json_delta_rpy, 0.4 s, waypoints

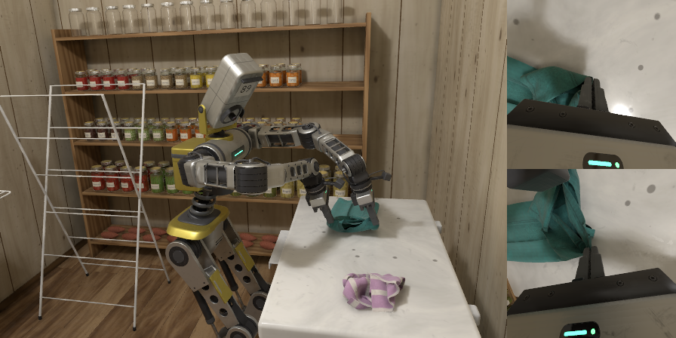R 457 -47 921, 31 24 -92, 14 -97 -20, 2. L 603 -22 921, 34 11 -93, 14 -99 -7, 3. Base. Camera 724 -1401 1535, -35 89 -30, 93 36 -4

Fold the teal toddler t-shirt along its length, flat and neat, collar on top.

{"right": {"position": {"x": 5.8, "y": -45.0, "z": -23.4}, "rotation": {"roll": 0.6, "pitch": -2.3, "yaw": -1.5}, "grip": 0.01}, "left": {"position": {"x": 5.6, "y": -42.3, "z": -22.8}, "rotation": {"roll": -0.2, "pitch": -4.4, "yaw": -0.8}, "grip": 0.05}}
